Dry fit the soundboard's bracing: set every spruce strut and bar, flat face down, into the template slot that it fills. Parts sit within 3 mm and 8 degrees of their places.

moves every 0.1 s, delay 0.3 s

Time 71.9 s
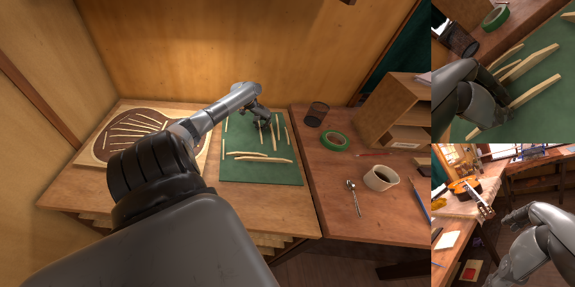C548 R630559177514565575598504478096t517487622i529606623m506607625r482607621e530573112 L558644407508600499401508507003t517464624i524445625m506445624r487460565e475594341 E562548

Lr500500497
hold
hold
R500500499 L501500500t502487495r500499498
hold
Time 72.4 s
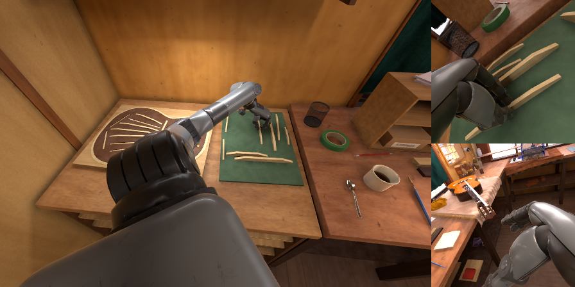C548 R630559177514565575598504478096t517487622i529606623m506607625r482607621e530573112 L557644407508600499401508507002t517464624i524445625m506445624r487460561e475594341 E562548

L500499500
L500494500r500499499
L499487500
L497480500
L490475501500498500500
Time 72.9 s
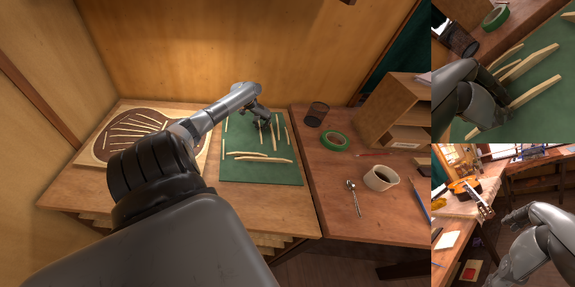C548 R630559177514565575598504478096t517487622i529606623m506607625r482607621e530573112 L557644407508600499401508507002t517464623i524446625m506445624r487459558e476594341 E562548

L476475502500495500500
L462480503500493500500
R499499501 L449488504500491500500
L442494504500489500500
L438498504500486500500
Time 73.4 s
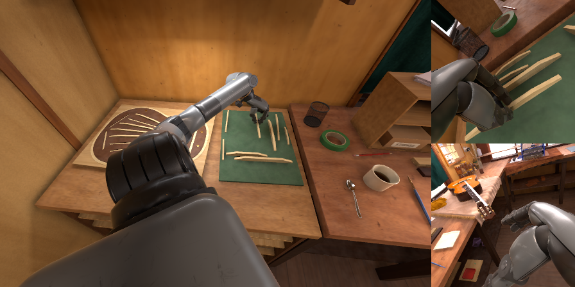C548 R630559177514565575598504478096t517487622i529606623m506607625r482607621e530573112 L550633407508600500400508502002t517464623i524446625m506445624r487458557e468592342 E562548

L438499504500485500500
R500500499 L439500504500485501500e466504474
L440500504500484501500
L438500505500483500500
L438499505500483500500
